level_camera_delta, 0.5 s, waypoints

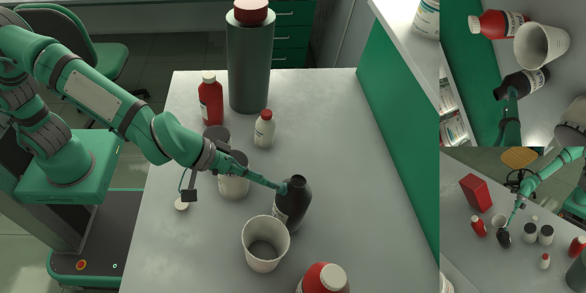R 117 578 342, 80 60 -3, -59 80 10, 0. Camera 746, -4 77 64, 100 5 0

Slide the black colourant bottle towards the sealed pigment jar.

R458499534500500500500
